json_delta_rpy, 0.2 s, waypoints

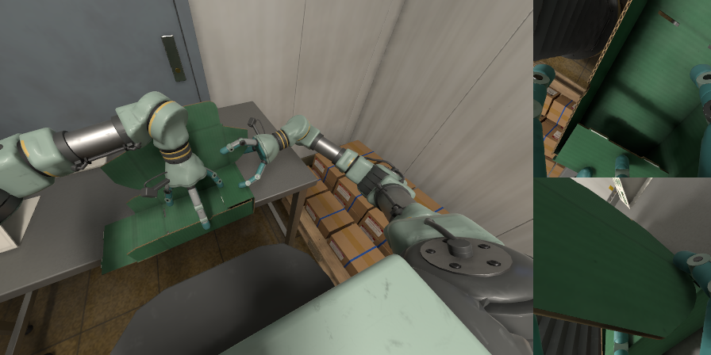R 512 -114 125, -3 98 -20, 11 -20 -97, 115, tips 0 -65 147, 56 33 147, -58 32 147. L 441 7 96, -14 0 -99, 46 89 -7, 142, tips 0 82 147, 71 -41 147, -71 -41 146. Base. Camera 96 -35 527, 60 -28 -75, -42 -91 0

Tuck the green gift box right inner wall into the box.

{"right": {"position": {"x": 1.1, "y": -0.8, "z": -4.5}, "rotation": {"roll": -0.4, "pitch": -1.1, "yaw": -0.2}, "grip": 0.82, "thumb": {"thumb_x": 0.0, "thumb_y": -0.1, "thumb_z": 0.0}, "index": {"index_x": -5.1, "index_y": 0.8, "index_z": -0.2}, "middle": {"middle_x": 5.3, "middle_y": 17.5, "middle_z": -2.2}}, "left": {"position": {"x": 2.0, "y": -5.6, "z": -28.2}, "rotation": {"roll": -0.1, "pitch": 0.0, "yaw": 0.0}, "thumb": {"thumb_x": 0.0, "thumb_y": -0.8, "thumb_z": -0.5}, "index": {"index_x": -0.1, "index_y": 0.0, "index_z": 0.1}, "middle": {"middle_x": 0.1, "middle_y": 0.3, "middle_z": -0.2}}, "base": {"forward": -0.1, "left": 0.0, "turn_left": 0.0}}
